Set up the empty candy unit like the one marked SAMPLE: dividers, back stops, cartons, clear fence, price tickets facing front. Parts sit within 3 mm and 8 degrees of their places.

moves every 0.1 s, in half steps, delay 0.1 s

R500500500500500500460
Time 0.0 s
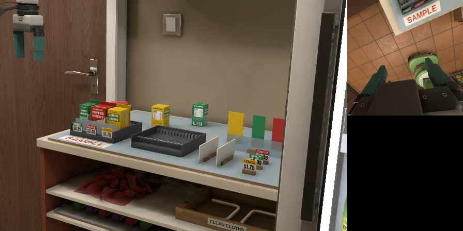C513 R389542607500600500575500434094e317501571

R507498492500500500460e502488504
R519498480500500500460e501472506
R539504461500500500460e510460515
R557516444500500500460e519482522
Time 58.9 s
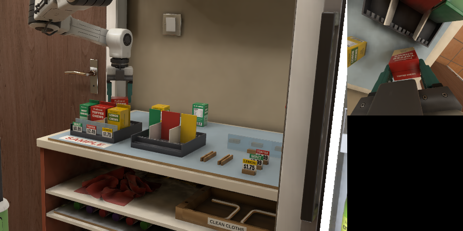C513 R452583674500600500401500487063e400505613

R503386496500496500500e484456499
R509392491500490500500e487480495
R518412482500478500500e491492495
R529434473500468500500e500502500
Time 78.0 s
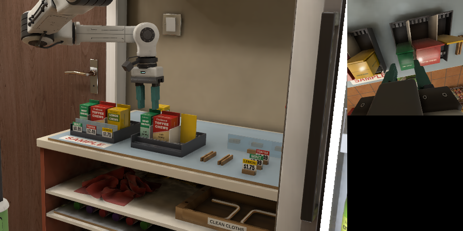C513 R482579612506600496588493452042e397519606

R504488518500484500500
R506490531501474502500
R507496539501466502500
R507500543501462502500
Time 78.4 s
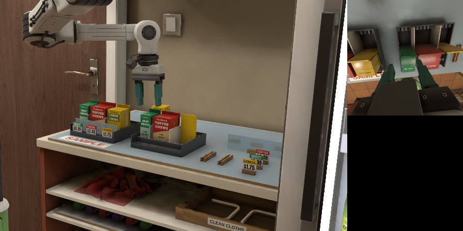C513 R483578618505600498595494468063e398519607

R507500543501462502500
R508500545501462502500e513500509
R508500545501462502500e514498511
R507498543501462502500
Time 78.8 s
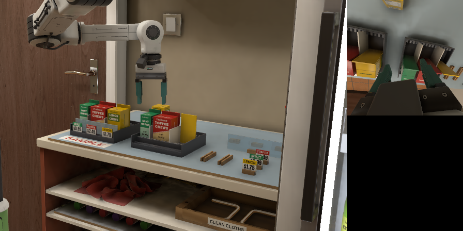C513 R485578627504600499600496495070e402520609

R507498543501462502500
R507498543501462502500
R507500543500462500500
R507500543500462500500
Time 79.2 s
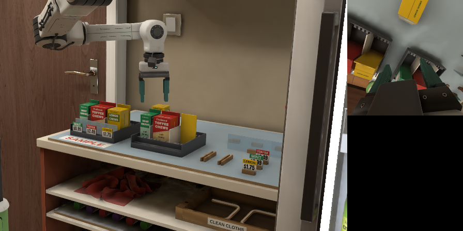C513 R487578636504600500597497523070e406521611

R507500543501462502500
R507500543501462502500e522494514
R507498543501464502500
R507498543501464502500
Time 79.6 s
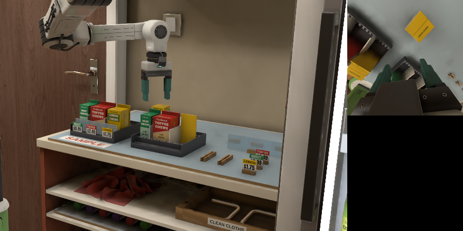C513 R488578645502600501587498549070e410520613

R507500543500462500500
R507500543500462500500
R507498543499462503500
R507498543499462503500
